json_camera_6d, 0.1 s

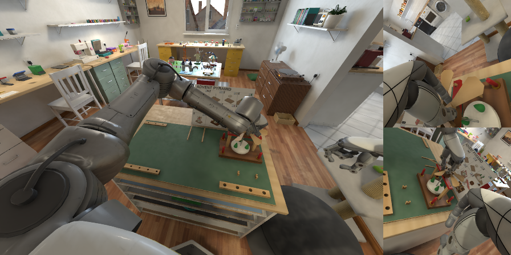R 523 132 461, 0 75 66, -51 -57 65, 6, tips 17 35 123, 18 67 124, 7 47 80, -11 44 71. L 304 26 655, -6 53 85, -94 26 -23, 2, tips 16 -37 135, 17 -62 137, 7 -48 70, -11 -45 62. Base. Camera 646, 0 -75 -66
{"right": {"position": [0.523, 0.132, 0.461], "rotation": [-0.858, 0.339, -0.385, -0.513, -0.565, 0.646], "gripper": 0.006, "thumb": [0.017, 0.035, 0.123], "index": [0.018, 0.067, 0.124], "middle": [0.007, 0.047, 0.080], "ring": [-0.011, 0.044, 0.071]}, "left": {"position": [0.304, 0.026, 0.655], "rotation": [0.336, 0.809, -0.482, -0.940, 0.256, -0.226], "gripper": 0.002, "thumb": [0.016, -0.037, 0.135], "index": [0.017, -0.062, 0.137], "middle": [0.007, -0.048, 0.070], "ring": [-0.011, -0.045, 0.062]}, "base": [0.000, 0.000, 0.000]}

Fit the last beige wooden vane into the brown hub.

{"right": {"position": [0.522, 0.132, 0.461], "rotation": [-0.858, 0.340, -0.385, -0.513, -0.564, 0.646], "gripper": 0.006, "thumb": [0.017, 0.035, 0.123], "index": [0.018, 0.066, 0.124], "middle": [0.007, 0.047, 0.080], "ring": [-0.011, 0.044, 0.071]}, "left": {"position": [0.304, 0.026, 0.655], "rotation": [0.336, 0.809, -0.482, -0.940, 0.255, -0.226], "gripper": 0.002, "thumb": [0.016, -0.037, 0.135], "index": [0.017, -0.062, 0.136], "middle": [0.007, -0.048, 0.070], "ring": [-0.011, -0.046, 0.061]}, "base": [0.000, 0.000, 0.000]}
